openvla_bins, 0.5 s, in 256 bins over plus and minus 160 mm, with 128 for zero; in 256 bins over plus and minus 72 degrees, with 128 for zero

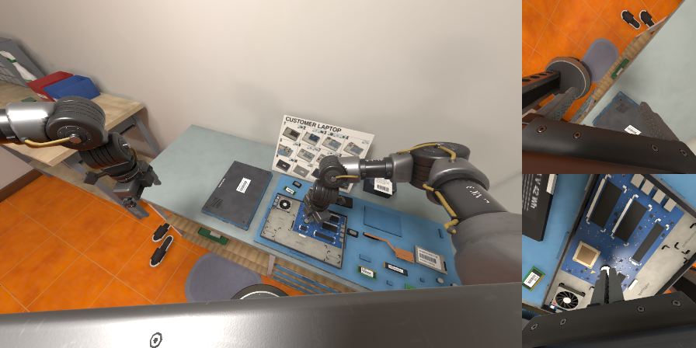R 208 187 731, 0 62 78, 36 73 -58, 3. L -360 76 570, 0 62 78, -5 -78 62, 110. Base. Camera 1581, 0 -62 -78

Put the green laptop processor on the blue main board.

177 154 98 128 140 144 48 128 128 128 128 128 128 255 128 128 128
